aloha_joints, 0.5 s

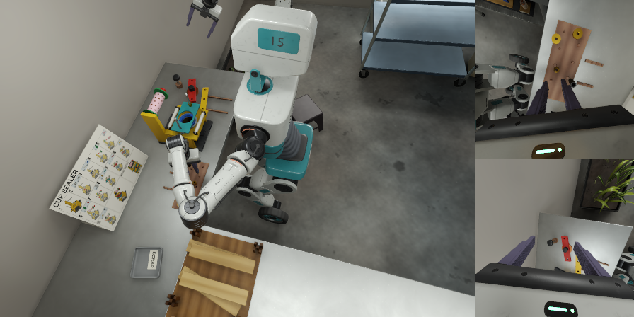R joints -8 119 29 106 -71 73 -60, 483 -380 327, 50 0 -87, -87 0 -50, 102. L joints 124 71 -124 133 -83 82 -8, 329 286 97, 0 0 -100, 91 41 0, 34. Torso joints 256. Base. Camera -117 692 1209, 20 -42 -89, -96 -28 -9
[2.170, 1.234, -2.162, 2.313, -1.445, 1.427, -0.132, 0.26, -0.135, 2.078, 0.513, 1.858, -1.238, 1.274, -1.049, 0.80, 0.256, 0.000, 0.000, 0.000]

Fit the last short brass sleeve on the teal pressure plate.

[2.074, 1.325, -2.186, 2.300, -1.568, 1.401, -0.102, 0.27, -0.135, 2.080, 0.514, 1.858, -1.238, 1.275, -1.047, 0.80, 0.256, 0.000, 0.000, 0.000]
